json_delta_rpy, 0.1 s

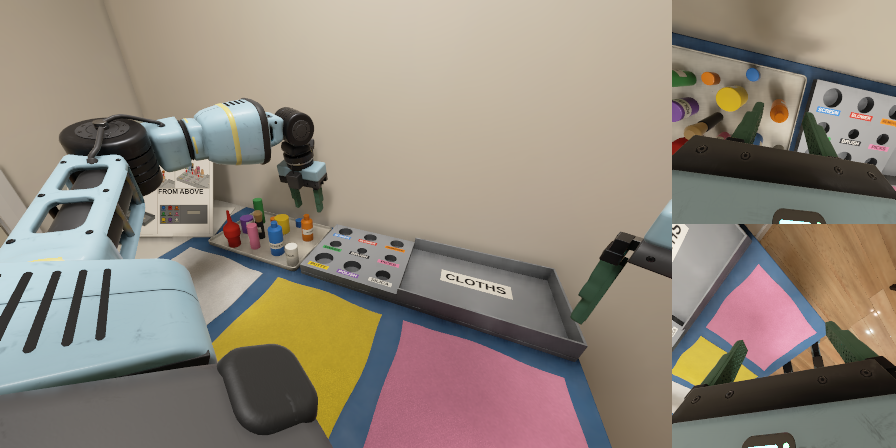R 498 19 203, 0 0 -100, 0 -100 0, 110. L 487 625 109, 19 10 -98, 49 -87 0, 55. Base. Head 55 30. Camera 190 74 406, 50 71 -50, 82 -57 0

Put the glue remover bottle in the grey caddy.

{"left": {"position": {"x": -2.3, "y": 0.0, "z": -7.8}}}
